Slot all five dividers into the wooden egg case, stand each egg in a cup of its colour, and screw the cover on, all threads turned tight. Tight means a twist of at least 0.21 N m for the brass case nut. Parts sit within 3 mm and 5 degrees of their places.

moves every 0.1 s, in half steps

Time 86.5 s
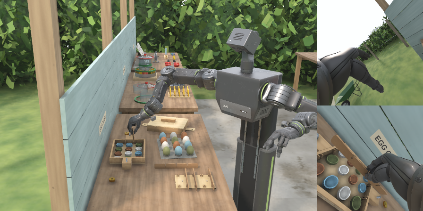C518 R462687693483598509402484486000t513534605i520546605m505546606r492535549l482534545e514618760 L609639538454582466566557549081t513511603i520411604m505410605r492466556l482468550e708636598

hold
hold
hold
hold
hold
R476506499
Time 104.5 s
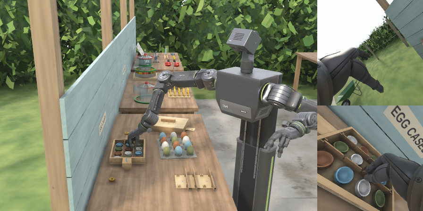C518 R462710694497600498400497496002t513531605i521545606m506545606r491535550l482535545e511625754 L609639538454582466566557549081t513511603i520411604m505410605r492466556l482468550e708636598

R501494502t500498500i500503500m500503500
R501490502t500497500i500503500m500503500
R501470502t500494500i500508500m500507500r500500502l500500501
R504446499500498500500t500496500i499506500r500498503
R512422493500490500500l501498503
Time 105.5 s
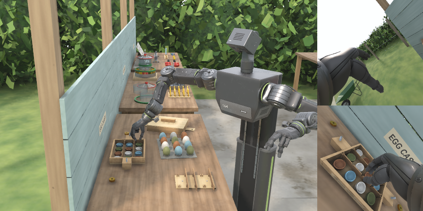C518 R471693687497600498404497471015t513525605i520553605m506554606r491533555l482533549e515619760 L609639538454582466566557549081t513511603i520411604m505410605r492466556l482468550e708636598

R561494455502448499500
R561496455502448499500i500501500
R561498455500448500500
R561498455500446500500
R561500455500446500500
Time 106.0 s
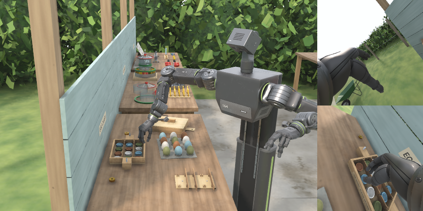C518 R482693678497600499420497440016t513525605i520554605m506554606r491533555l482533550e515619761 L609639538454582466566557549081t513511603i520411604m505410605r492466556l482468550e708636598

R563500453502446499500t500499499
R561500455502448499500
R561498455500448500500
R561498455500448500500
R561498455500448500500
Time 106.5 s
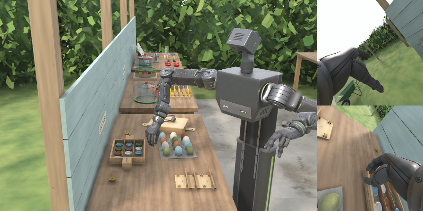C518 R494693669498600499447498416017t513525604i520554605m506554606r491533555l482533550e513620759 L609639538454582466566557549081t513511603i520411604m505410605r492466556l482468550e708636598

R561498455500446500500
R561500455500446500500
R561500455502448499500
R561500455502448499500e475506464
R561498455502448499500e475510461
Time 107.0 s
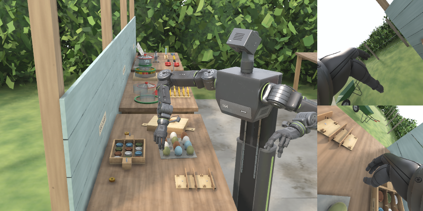C518 R506693659498600499480499402017t513524604i520554605m506554606r491533555l482533550e510623753 L609639538454582466566557549081t513511603i520411604m505410605r492466556l482468550e708636598

R561498455500446500500e474508456
R561498455500446500500
R561498455500446500500i500501500m500501499
R561498455500448500500
R561498455502448499500m500501500
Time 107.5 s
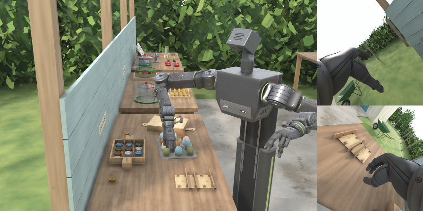C518 R517693650498600499516500401017t513525604i520555605m506554605r491533555l482533550e505625744 L609639538454582466566557549081t513511603i520411604m505410605r492466556l482468550e708635598

R561498455502448499500
R562498456500448497500t500499500
R562498456499446498500
R561500455499446498500
R561500455500446500500
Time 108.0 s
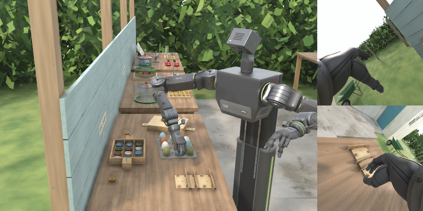C518 R529693641500600500550500413018t513524604i520555605m506555605r491533555l482533550e500628731 L609639538454582466566557549081t513511603i520411604m505410605r492466556l482468550e708636599

R561500455500448500500e484508415
R561498455500448500500
R561498455500448500500
R561498455500448500500
R562498456500448500500
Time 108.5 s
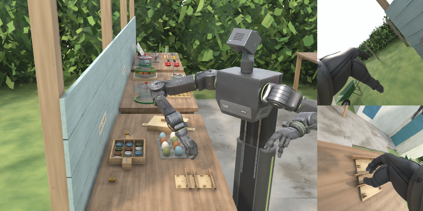C518 R541693632499600500577500436019t513524604i520555605m506555605r491533555l482533550e498630714 L609639538454582466566557549081t513511603i520411604m505410605r492466556l482468550e708636599

R562498456500448500500
R561498455499448498500
R561498455499446498500
R560498456500446497500m500501500
R560498456500448500500e528510399
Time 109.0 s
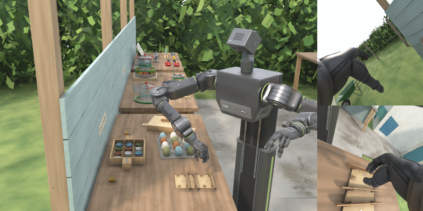C518 R553693622500600500595500467019t513524604i520555605m506555605r491533555l482533550e500633695 L609639538454582466566557549081t513511603i520411604m505410605r492466556l482468550e709636599

R560502456500448500500e534510400
R561516458500448500500e541516402
R558532460500450500500e549526408
R545548470500462500500e545532429
R530554480499476498500e537532454
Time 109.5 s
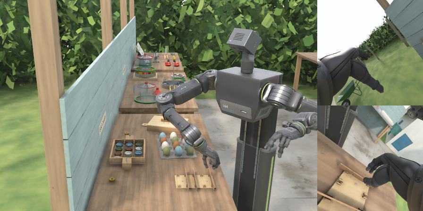C518 R563698614500600501600500499019t513524604i520555605m506556605r491533555l482533550e508637677 L609639538454582466566557549081t513511603i520411604m505410605r492466556l482468550e709636599

R516542492499488498500
R507524499
R503510503498498501500
hold
hold
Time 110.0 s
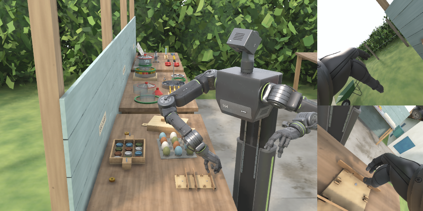C518 R565703613500600501600500502019t513524604i520555605m506556605r491533555l482533550e511640674 L609639538454582466566557549081t513511603i520411604m505410605r492466556l482468550e709636599

hold
R497516503m499499500
R495532504t500502500i500498500m499497500
R495544504t500504500i500496500m500495500
R498544504i500496500m500495500
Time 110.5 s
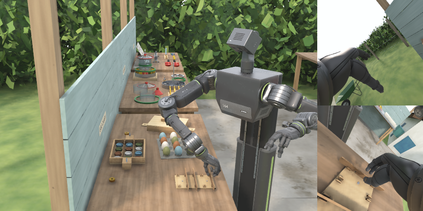C518 R564708613500600501600500503014t513526604i520552605m505552605r491533555l482533550e511642674 L609639538454582466566557549081t513511603i520411604m505410605r492466556l482468550e709636599

R500532503t500503500i500495500m500495500
R500518503t500503500i500495500m500495500
Rt500503500i500495500m500495500
Rt500503500i500495500m500495500
Rt500503501i500495500m500495500
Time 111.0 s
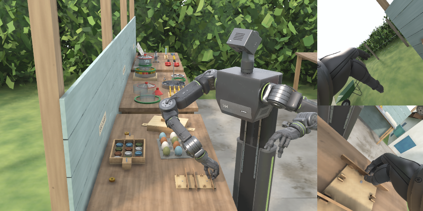C518 R564711613500600500600500502002t513530604i520545606m505545606r491533555l482533550e513644674 L609639538454582466566557549081t513511603i520411604m505410605r492466556l482468550e709636599

Rt500503501i500496500
Rt500501499i499499499m500499499
Rt500506497i499498499m500498498r500501499l500500499
Rr500500498l501500498
Rt501507498i499496499m500496499r500500497
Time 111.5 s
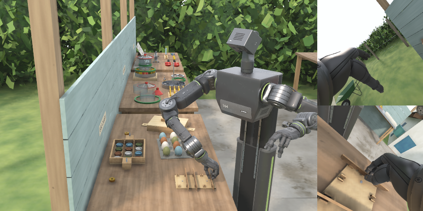C518 R564711613500600500600500502000t513531604i520544606m506544605r491534554l482533549e513644674 L609639538454582466566557549081t513511603i520411604m505410605r492466556l482468550e709636599

Rl501500498
Rr500500498l500500498
R500494503m499496498r500501498
R500472503
R500446503l500501499
R497420505
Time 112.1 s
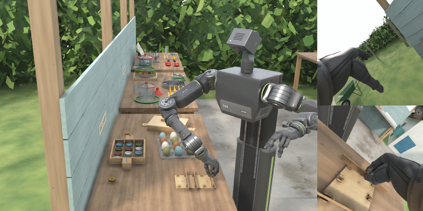C518 R564706613500600500600500502000t513531604i520543606m505543605r492534551l482533546e512643674 L609639538454582466566557549081t513511603i520411604m505410605r492466556l482468550e709636599

R492404509500504500500r500501499l500501499e472448510
R470404527500512500500e460444536
R446416545503522500500e450446565
R418442567503532500500e445456600
R398466584506540501500
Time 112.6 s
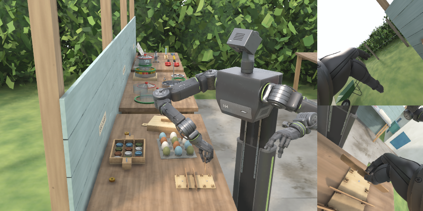C518 R555690620500600501600501490000t513531604i520543606m505543605r492535550l482534545e503633683 L609639538454582466566557549081t513511603i520411604m505410605r492466556l482468550e709636599

R386486594506546501500
R382494599506548501500
R381498598506548501500
R381500598507548502500e492474644
R380500599505548503500e503472635
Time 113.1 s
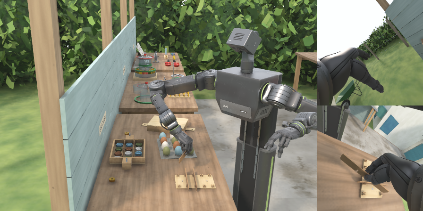C518 R532689639500600504591502459000t513531604i520543606m505543605r492535550l482534545e497629712 L609639538454582466566557549081t513511603i520411604m505410605r492466556l482468550e709636599

R381500601507550505500e512470630
R380498599507550505500e519472624
R380498599507550505500e526476613
R380500599507548505500e529474601
R380500599507548505500
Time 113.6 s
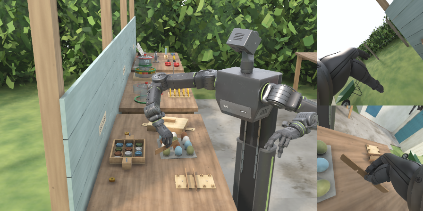C518 R511689656500600508574506433000t513531604i520543606m505543605r492535550l482534545e501624736 L609639538454582466566557549081t513511603i520411604m505410605r492466556l482468550e709636599

R380500599507548505500
R380498599505548506500
R380498599505548506500
R380500599506550508500
R381500598506550508500
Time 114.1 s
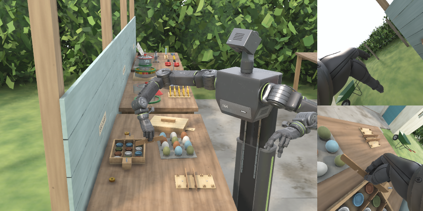C518 R484689678500599512546511412000t513531604i520543606m505543605r492535550l482534545e507620750 L609639538454582466566557549081t513511603i520411604m505410605r492466556l482468550e708636598

R381500598506550508500
R381500598505548509500
R383502597505548509500t500506498i500498499
R392520589505544509500
R406540578505538509500
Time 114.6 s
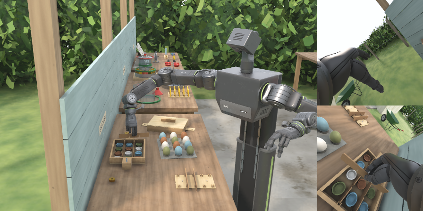C518 R462691696500599515515515402000t513531604i520544605m505543605r492535550l482534545e510619755 L609639538454582466566557549081t513511603i520411604m505410605r492466556l482468550e708636598

R434558555505526506500
R460562533504516505500e485514476
R483548514
R494528505
hold
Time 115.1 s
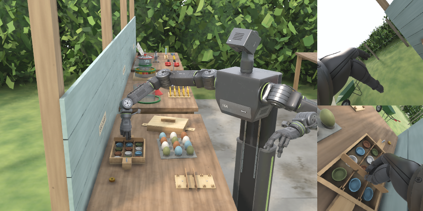C518 R455700702499599517505517402000t513531604i520544605m505543605r492535550l482534545e508621751 L609639538454582466566557549081t513511603i520411604m505410605r492466556l482468550e708635599

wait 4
R503498500
R504498499
hold
hold
hold
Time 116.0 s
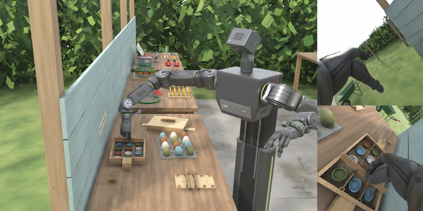C518 R455701702499599517505517402000t513531604i520544605m505543605r492535550l482534545e508621751 L609639538454582466566557549081t513511603i520411604m505410605r492466556l482468550e708635599

R501500502489498499500
R501500504480496498500
R501502507472496497500
R502502509470494499500
R502504509475496498500
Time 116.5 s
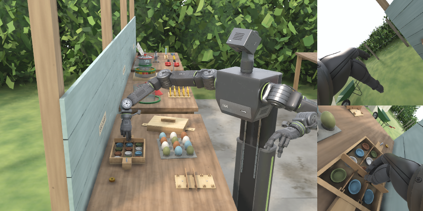C518 R455701702500600505507505400000t513531604i520544605m505543605r492535550l482534545e509622752 L609639538454582466566557549081t513511603i520411604m505410605r492466556l482468550e708635599

R502504506482496500500
R501506504487498500500
R501508502
R501514502
R503518500
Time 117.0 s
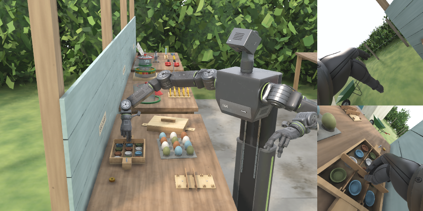C518 R455703702500600496509496400000t513531604i520544605m505543605r492535550l482534545e509624752 L609639538454582466566557549081t513511603i520411604m505410605r492466556l482468550e708635598

R503524500500500500500
R503530500
R501534502
R503532500
R501522502
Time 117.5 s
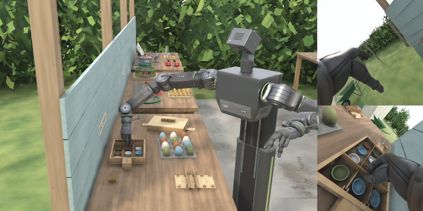C518 R455709702500600496509496400000t513531604i520544605m505543605r492535550l482534545e508627750 L609639538454582466566557549081t513511603i520411604m505410605r492466556l482468550e708635598

R503512500
hold
hold
hold
hold
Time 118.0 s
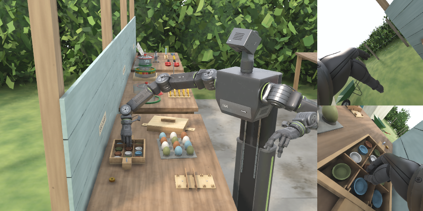C518 R455710702500600496509496400000t513531604i520544605m505543605r492535550l482534545e508628749 L609639538454582466566557549081t513511603i520411604m505410605r492466556l482468550e708635599

Rt500505499m500498499
R501496502t500502500i500499500m500499500
Rt500499500i500501500m500501500
R501494502t500499500i500501500m500501500
R501494502t500498500i500502500m500502500
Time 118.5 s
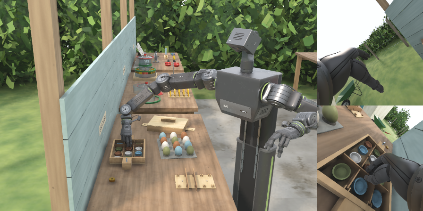C518 R455710702500600496509496400002t513530604i520545606m505544606r492535550l482534545e508628749 L609639538454582466566557549081t513511603i520411604m505410605r492466556l482468550e708635599

R503490500t500497500i500503500m500503500
R503470500t500494500i500507500m500507500r500500501l500500501
R503448497t500496500i500507500m500508500r500499502l500499502
R511424491500494500500t500499500r500499504
R523414478500490500500m500502500r500499504l501499503
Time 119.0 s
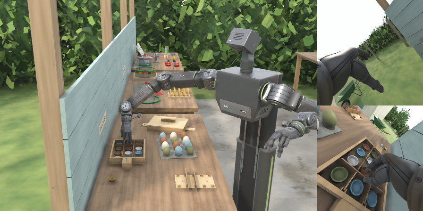C518 R455704702500600496510496401015t513525604i520552606m505553606r492534552l482533547e509625752 L609639538454582466566557549081t513511603i520411604m505410605r492466556l482468550e708635599

R547424456500478500500t500501500m500501500
R571444431501466502500t500499500r500500502
R589466416501458502500l500500501
R597482404501454502500i499501500
R605492401500452500500e484502477
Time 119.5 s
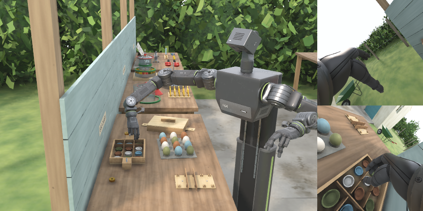C518 R468693689500600497530498405016t513525605i520553606m505554606r492534555l482533550e510621755 L609639538454582466566557549081t513511603i520411604m505410605r492466556l482468550e708635598

R606496399500450500500
R608498398500448500500
R606498399500448500500
R608498398500450500500
R605498398500450500500t500499500m500501500
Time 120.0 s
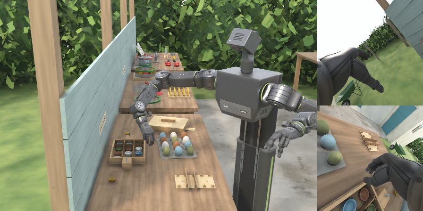C518 R488693669500600498561498421016t513525605i519554606m505554606r492534555l482533550e505623746 L609639538454582466566557549081t513511603i520411604m505410605r492466556l482468550e708636598

R605498398500450500500e467516419
R605498398500450500500e466516406
R606498399500450500500e470516398
R606498399500450500500i500501500m500501499e474518387
R606498399500450500500
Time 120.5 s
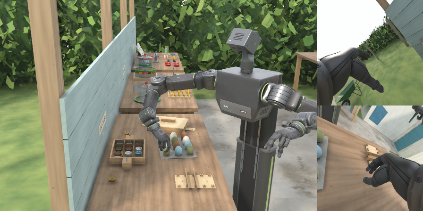C518 R508693649501600499584499445018t512524605i519554606m505555606r492534555l482533550e499627728 L609639538454582466566557549081t513511603i520411604m505410605r492466556l482468550e708635599

R606498399500450500500
R606498399500450500500
R606498399500450500500t500499500e507520357
R606498399500450500500e517516351
R605502401500452500500e528514352
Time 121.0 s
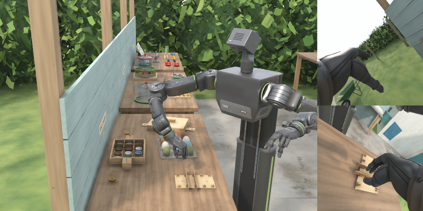C518 R527693630501600500596499473019t512524604i520555606m505555605r492534555l482533550e498631702 L609639538454582466566557549081t513511603i520411604m505410605r492466556l482468550e709636599

R597516407498456501500e539518359
R584534420498460501500
R561550445498472501500
R537554469500482500500
R518542488
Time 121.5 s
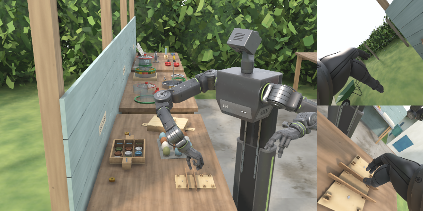C518 R544700613500600501600500501019t512523605i520555606m505555605r492534555l482533550e506636679 L609639538454582466566557549081t513511603i520411604m505410605r492466556l482468550e709636599

hold
hold
hold
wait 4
R498498504
hold
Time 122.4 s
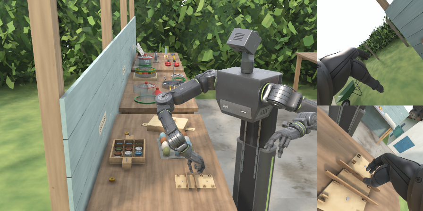C518 R544703613500600501600500503019t512523605i520555606m505555605r492534555l482533550e507638678 L609639538454582466566557549081t513511603i520411604m505410605r492466556l482468550e709636599

hold
hold
R498518507498500501500
R498534507t500503500i500496500m500498500
R498546507t500505500i500494500m500496500
R498546504t500505500i500494500m500496500
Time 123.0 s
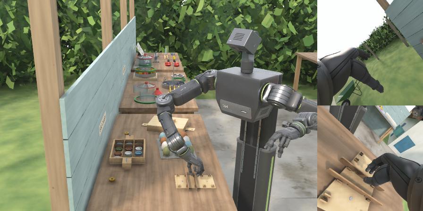C518 R544708613500600500600500503013t512526605i520551606m505553605r492534555l482533550e508640678 L609639538454582466566557549081t513511603i520411604m505410605r492466556l482468550e709636599

R498532504t500505500i500493499m500496500
R500518503498500501500t500505500i500494499m500496500
Rt500505500i500494500m500496500
Rt500505500i500496500m500495500
Rt500500499i500501500m500495500
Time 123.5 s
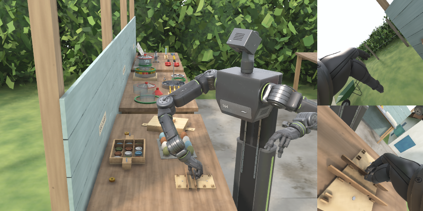C518 R544711613500600500600500503001t512531605i520544606m505546605r492534555l482533550e509642678 L609639538454582466566557549081t513511603i520411604m505410605r492466556l482468550e709636599

Rt500500499i500501499m500495500
Rt500504499i499496499m500500499
Rt501509498i499494499m500499499r500500498l500500499
Rl501500498
Rr500500497
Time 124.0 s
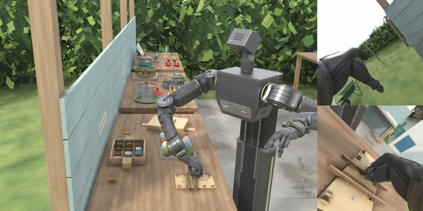C518 R544711613500600500600500503000t513533605i520544606m506545605r492534554l482533548e509642678 L609639538454582466566557549081t513511603i520411604m505410605r492466556l482468550e709636599

Ri499494498m500498499l501500498
Rr500500498l500500498
R500496503r500500498
R500474503
R500446503e485470507
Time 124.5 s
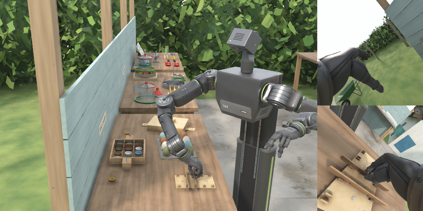C518 R544709613499600500600501502000t513532605i521544606m506545605r492534551l482533546e509642678 L609639538454582466566557549081t513511603i520411604m505410605r492466556l482468550e709636599

R497420505e478454511
R493404511500504500500r500501499l500501499e473446517
R473406527502514499500e464448545
R450416546502526499500e459454570
R424442565504538499500e458462600
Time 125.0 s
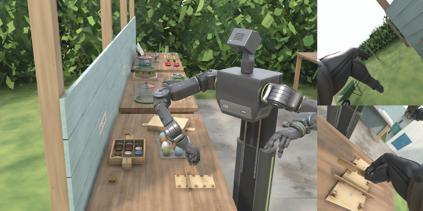C518 R539692617499600500600501494000t512533605i521543606m506546605r492535550l482534545e503632684 L609639538454582466566557549081t513511603i520411604m505410605r492466556l482468550e709636599

R410466579504546499500e462470614
R401486587506550501500
R398494590506552501500
R395498589504552502500
R395498589504552502500
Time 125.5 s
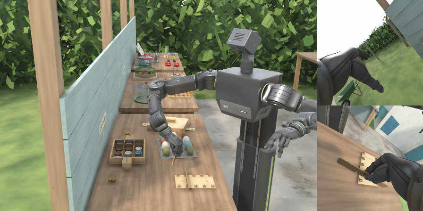C518 R520690634500600503592501461000t512533605i521543606m506546605r492535550l482534545e497628708 L609639538454582466566557549081t513511603i520411604m505410605r492466556l482468550e709636599

R395500589505554503500e504482611
R396500591505554503500e508478605
R396500591505554503500e513478598
R396500591505552503500e517480590
R395498589505552503500
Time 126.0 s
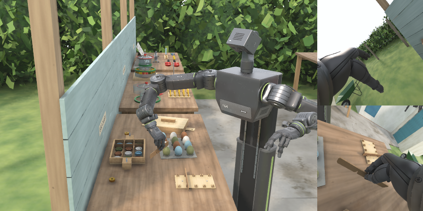C518 R499690651500600506572505431000t512533605i521543606m506546605r492535550l482534545e499624729 L609639538454582466566557549081t513511603i520411604m505410605r492466556l482468550e709636599

R395498589505552506500
R395498589505552506500t502506499i498495498
R398500590505552506500
R398500590505552506500
R398498590505554506500
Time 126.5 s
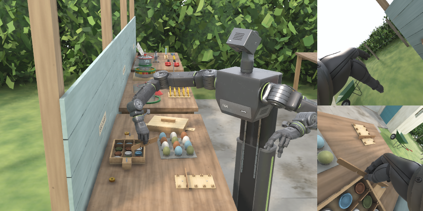C518 R478690669499600510543509410000t512532605i520543606m506546605r492535550l482534545e503622742 L609639538454582466566557549081t513511603i520411604m505410605r492466556l482468550e709635599

R395498589505554506500
R396502588505552506500
R403520583504548507500
R415540576504544507500e502502506
R439556555504532507500
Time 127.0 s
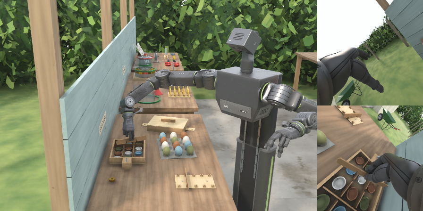C518 R459693685500599513511513401000t512532605i520543606m506546605r492535550l482534545e506621748 L609639538454582466566557549081t513511603i520411604m505410605r492466556l482468550e709635599

R463560533504520505500
R483546517
hold
hold
hold
